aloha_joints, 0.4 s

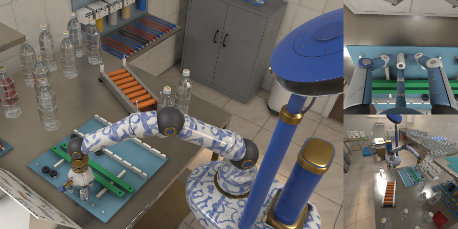R joints -43 53 -6 68 5 58 66, 515 376 46, 1 1 -100, 87 -50 1, 36, tips 0 -26 146, 22 13 146, -22 13 147. Torso joints 577. Base. Camera -145 929 1200, 37 -66 -66, -83 -56 9
[-0.751, 0.924, -0.107, 1.187, 0.096, 1.021, 1.157, 0.25, 0.000, -0.026, 0.146, 0.022, 0.013, 0.146, -0.022, 0.013, 0.147, 0.577, 0.000, 0.000, 0.000]

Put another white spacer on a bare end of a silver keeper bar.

[-0.751, 0.924, -0.107, 1.188, 0.096, 1.020, 1.157, 0.08, 0.000, -0.016, 0.145, 0.013, 0.007, 0.145, -0.012, 0.007, 0.145, 0.577, 0.000, 0.000, 0.000]
